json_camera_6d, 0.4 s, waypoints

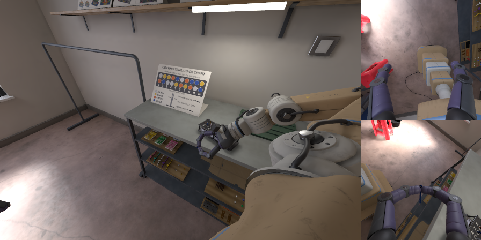R 68 113 527, -75 48 45, -10 -77 63, 0, tips 0 -8 130, 0 8 131. L -392 193 204, 0 81 59, 71 -42 57, 126, tips 0 75 146, 0 -74 147. Base. Head -45 36. Camera 1335, 0 -81 -59
{"right": {"position": [0.068, 0.113, 0.527], "rotation": [-0.649, -0.432, -0.626, -0.102, -0.766, 0.634], "gripper": 0.000, "thumb": [0.000, -0.008, 0.130], "index": [0.000, 0.008, 0.131]}, "left": {"position": [-0.392, 0.193, 0.204], "rotation": [-0.707, -0.417, 0.571, 0.707, -0.418, 0.570], "gripper": 0.126, "thumb": [0.000, 0.075, 0.146], "index": [0.000, -0.074, 0.147]}, "base": [0.000, 0.000, 0.000], "head": [-0.785, 0.630]}

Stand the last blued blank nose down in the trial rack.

{"right": {"position": [0.171, 0.091, 0.505], "rotation": [-0.350, -0.768, -0.536, 0.069, -0.592, 0.803], "gripper": 0.000, "thumb": [0.000, -0.004, 0.127], "index": [0.000, 0.000, 0.126]}, "left": {"position": [-0.392, 0.192, 0.205], "rotation": [-0.707, -0.418, 0.570, 0.707, -0.417, 0.571], "gripper": 0.126, "thumb": [0.000, 0.075, 0.146], "index": [0.000, -0.074, 0.147]}, "base": [0.000, 0.000, 0.000], "head": [-0.785, 0.630]}
